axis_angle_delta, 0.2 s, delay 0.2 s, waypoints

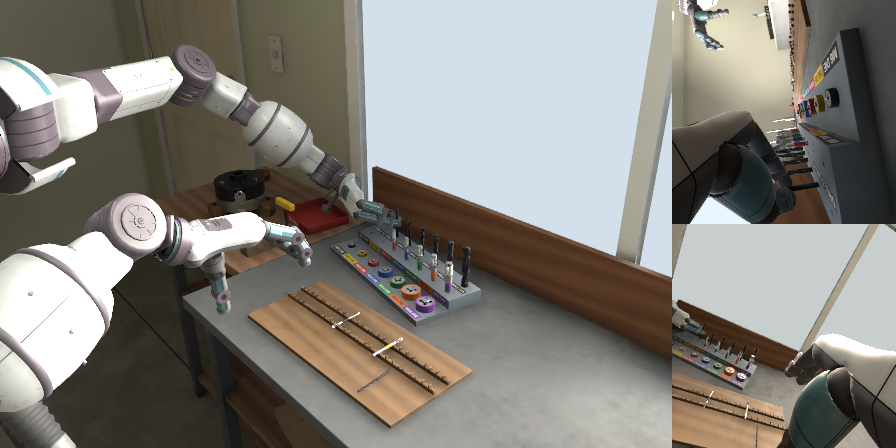R 578 162 283, 12 38 -92, 58 72 38, 119, tips 21 -14 152, 30 130 154, 6 130 154. L 564 811 86, 91 17 -37, -26 95 -19, 0, tips 22 -47 152, 25 -68 155, 9 -56 79. Base. Camera 1068 -556 790, -40 81 -44, 91 42 -5

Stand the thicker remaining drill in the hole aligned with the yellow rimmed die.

right position: 0.0 0.0 -0.1; rotation: -0.06 0.11 -0.99 0.5; thumb: 0.0 0.0 0.0; index: 0.0 0.0 0.0; middle: 0.0 0.0 0.0
left position: 0.0 0.0 -0.2; thumb: 0.2 -1.2 -0.4; index: 0.2 1.3 -0.5; middle: 0.0 0.0 0.0
base: 0.1 0.0 0.1
